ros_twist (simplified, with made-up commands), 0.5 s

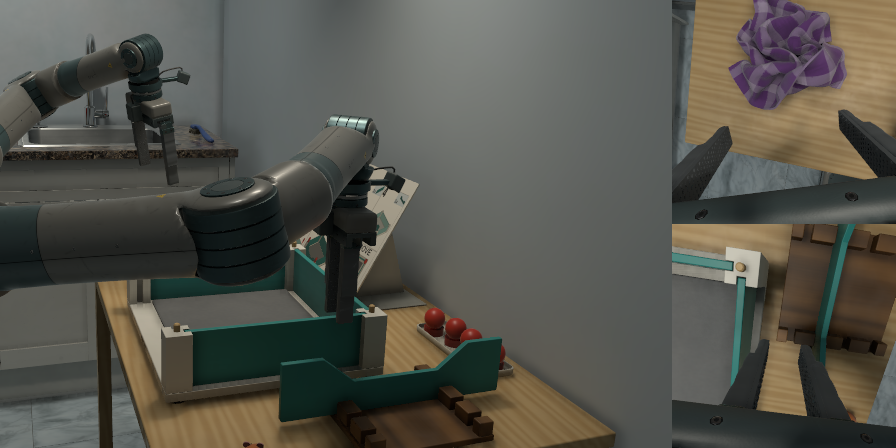R 633 -258 148, -1 1 -100, 0 -100 -1, 36. L 478 434 238, 16 18 -97, 29 -95 -13, 128. Base. Camera 192 -1275 565, 38 89 -25, 93 -38 5

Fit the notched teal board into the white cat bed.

right_twist: {linear: {x: 0.102, y: -0.090, z: -0.014}, angular: {x: 0.00, y: 0.00, z: 0.00}}
right_gripper: {position: 0.036}
left_twist: {linear: {x: 0.000, y: -0.001, z: 0.000}, angular: {x: 0.00, y: 0.00, z: 0.00}}
left_gripper: {position: 0.128}
cmd_vel: {linear: {x: 0.000, y: 0.000}, angular: {z: 0.000}}
